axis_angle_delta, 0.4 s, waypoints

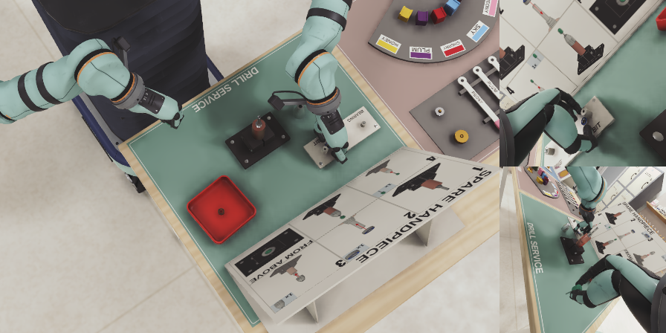R 389 -86 77, 4 3 -100, 83 55 5, 2, tips 13 28 104, 14 48 105, 6 38 53. L 586 147 4, 2 0 -100, -100 -1 -2, 13, tips 14 -21 90, 14 -57 91, 5 -37 63. Base. Camera 835 -232 1234, -24 18 -95, 58 82 1

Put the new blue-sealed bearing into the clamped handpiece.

right position: 0.0 0.0 0.0; rotation: 1.00 0.05 -0.01 0.1; gripper: 0.0; thumb: 0.1 0.8 -0.2; index: 0.1 -0.9 -0.3; middle: 0.0 0.0 0.0
left position: 0.0 0.0 -0.3; rotation: 0.16 -0.83 -0.53 0.2; gripper: 0.7; thumb: 0.1 -0.4 0.1; index: 0.0 0.4 0.1; middle: 0.0 -0.1 0.0
